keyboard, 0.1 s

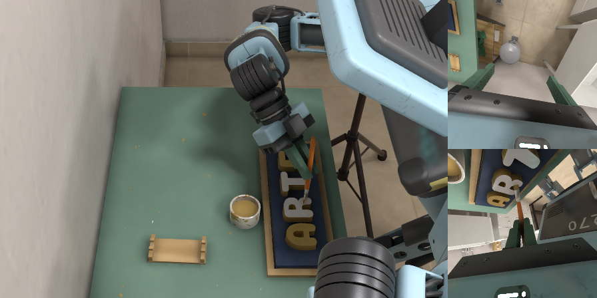R 179 885 765, 52 68 -51, 70 -1 71, 9. L 124 686 275, 0 100 0, 2 0 -100, 110. Base. Camera 1016, 1 73 68, 100 -2 0

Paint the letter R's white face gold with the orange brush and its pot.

R> a5 s5 x9
